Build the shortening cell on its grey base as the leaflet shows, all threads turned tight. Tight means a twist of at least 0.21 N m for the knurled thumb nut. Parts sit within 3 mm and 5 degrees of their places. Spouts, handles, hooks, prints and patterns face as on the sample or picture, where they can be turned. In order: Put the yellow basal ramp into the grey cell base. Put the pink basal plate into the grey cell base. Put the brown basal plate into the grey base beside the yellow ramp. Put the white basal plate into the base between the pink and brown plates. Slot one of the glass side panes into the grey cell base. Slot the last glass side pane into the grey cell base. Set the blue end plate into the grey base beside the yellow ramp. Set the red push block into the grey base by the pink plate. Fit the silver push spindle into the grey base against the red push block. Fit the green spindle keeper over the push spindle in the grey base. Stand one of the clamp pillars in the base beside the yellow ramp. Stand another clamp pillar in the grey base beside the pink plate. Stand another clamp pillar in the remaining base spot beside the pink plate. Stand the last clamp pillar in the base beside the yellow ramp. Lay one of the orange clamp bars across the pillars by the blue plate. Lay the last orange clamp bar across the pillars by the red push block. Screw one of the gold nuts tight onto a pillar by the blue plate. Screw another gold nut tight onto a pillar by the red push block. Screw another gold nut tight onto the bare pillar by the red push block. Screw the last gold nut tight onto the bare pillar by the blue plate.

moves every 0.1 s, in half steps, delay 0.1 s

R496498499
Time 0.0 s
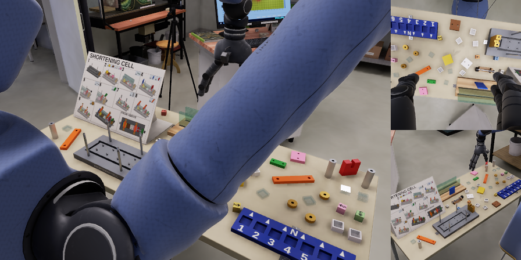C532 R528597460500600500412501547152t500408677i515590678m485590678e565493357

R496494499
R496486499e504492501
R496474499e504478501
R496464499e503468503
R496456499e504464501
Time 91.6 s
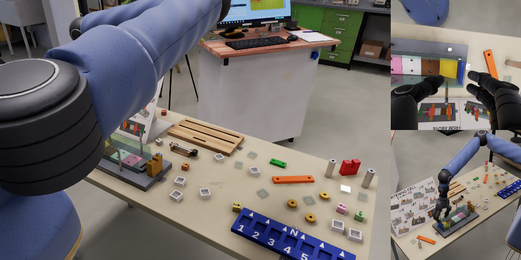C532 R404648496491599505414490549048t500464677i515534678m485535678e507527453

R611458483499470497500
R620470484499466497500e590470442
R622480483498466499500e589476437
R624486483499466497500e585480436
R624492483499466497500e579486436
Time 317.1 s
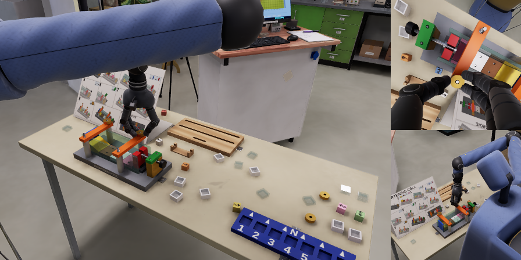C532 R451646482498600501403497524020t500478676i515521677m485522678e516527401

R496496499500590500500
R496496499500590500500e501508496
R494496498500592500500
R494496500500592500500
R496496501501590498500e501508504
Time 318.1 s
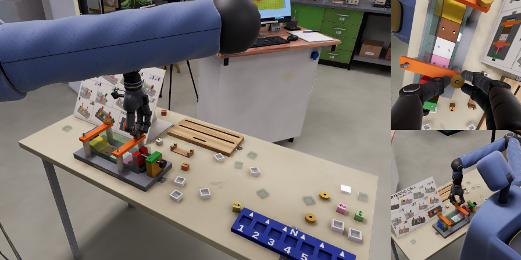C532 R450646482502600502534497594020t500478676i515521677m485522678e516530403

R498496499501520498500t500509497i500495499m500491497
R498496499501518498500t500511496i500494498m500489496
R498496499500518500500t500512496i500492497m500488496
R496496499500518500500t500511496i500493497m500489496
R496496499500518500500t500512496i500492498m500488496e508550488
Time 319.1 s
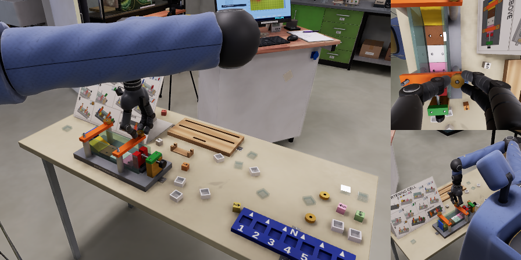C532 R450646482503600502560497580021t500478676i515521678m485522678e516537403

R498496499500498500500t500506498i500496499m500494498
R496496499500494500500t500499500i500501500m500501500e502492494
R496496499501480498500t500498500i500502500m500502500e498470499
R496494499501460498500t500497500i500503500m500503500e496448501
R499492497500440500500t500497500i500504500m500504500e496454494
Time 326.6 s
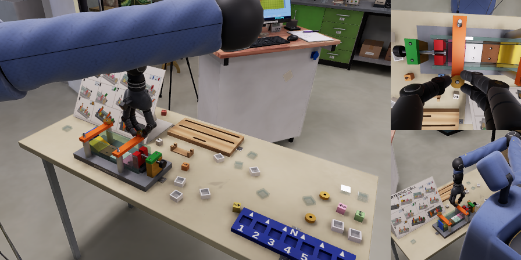C532 R451647482498600502416497554017t500479676i515518677m485521678e516527401

R496496501500540500500
R496496501500552500500e501488496
R496496501501556498500e497468503
R496496501501554498500
R496496501500546500500
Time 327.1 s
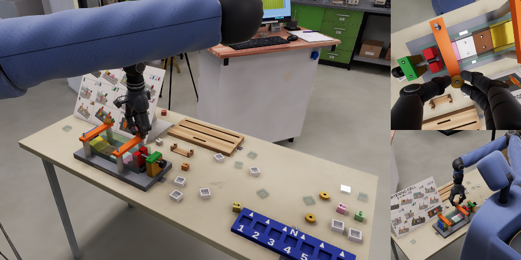C532 R451647482500600503445497583018t500479676i515518677m485521678e516525402

R496496499500530500500
Re501498496
R497496501
hold
R498496499500502500500
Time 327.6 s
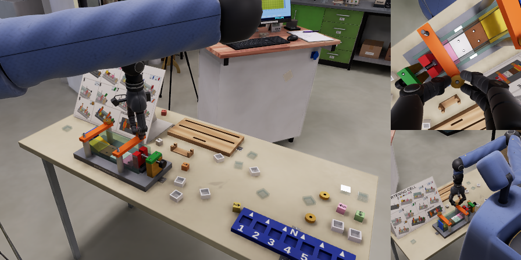C532 R450647482500600503460497592018t500479676i515518677m485521678e515524402

R498496499500520500500
R496496501500540500500
R496496501500552500500e503504497
R496496501500558500500
R496496501501556498500
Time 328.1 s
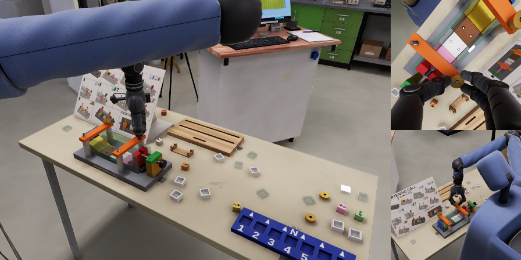C532 R450647482501600503490497599018t500479676i515518677m485521678e515525402

R496496501501548498500t500523489i500483493m500480492
R498496499500530500500
R498496499
hold
hold
R498496499500514500500e502496494
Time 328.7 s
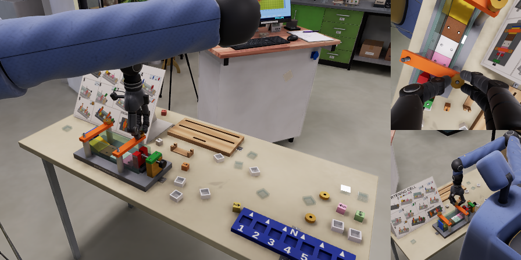C532 R450647482502600503517497598018t500479676i515518677m485521678e515526404

R498496499500524500500
R498496499501518498500
hold
R498496499500504500500
hold
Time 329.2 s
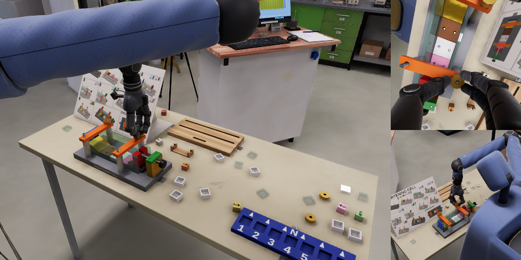C532 R450647482503600503527497596018t500479676i515517677m485522678e515525404

hold
R498496499500510500500
R498496499500518500500
R498496499500516500500i500485494
R501496498500512500500
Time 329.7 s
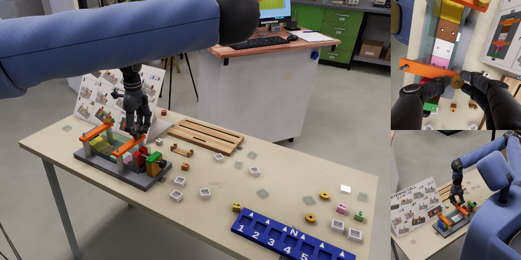C532 R449647482502600502532497595018t500479676i515517677m485522678e515526404

R501496498t500523490i500486495m500477491
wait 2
Rt500512496i500494498m500488496
Rt500500499i500500499m500499500
Rt500499500i500502500m500501500
Rt500498500i500503500m500502500
Rt500497500i500504500m500503500
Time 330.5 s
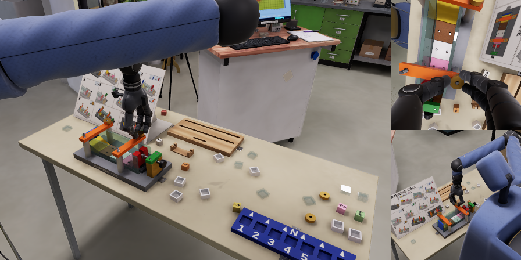C532 R449647483502600502538497592020t500477676i515517677m485524679e515526404

Rt500495500i500508500m500504500
Rt500494500i500509500
Rt500497500i500508500m500501499
Ri500504500
Ri500500501m500499500
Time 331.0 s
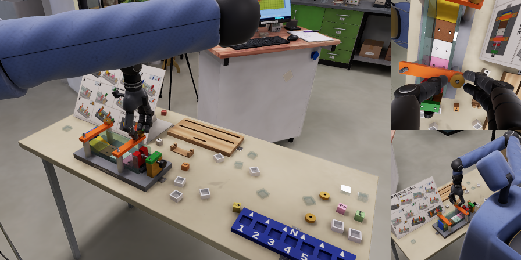C532 R450647482502600502539497592033t500471676i515527678m485528678e515526404

Ri500499500
hold
Rt500500501
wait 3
R497496497505476498500
R499496497508450496500e510500472
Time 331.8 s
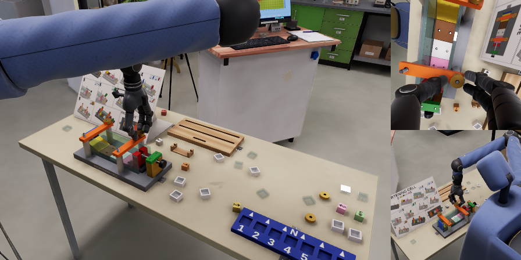C532 R450646482502600502538497592033t500471677i515527678m485527678e515526404

R499496496505432498500
R501496498503418499500e507500473
R500496500500412500500
R502496501500410500500e505498480
R500496500500410500500
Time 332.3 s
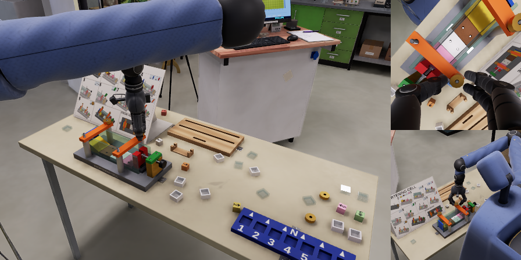C532 R450646482500600507482493598033t500471677i515527678m485527678e516525399

R500496500500412500500
R499498502500412500500e502494494
R501498503500410500500
R499498502500408500500
R499500504500408500500e493490514
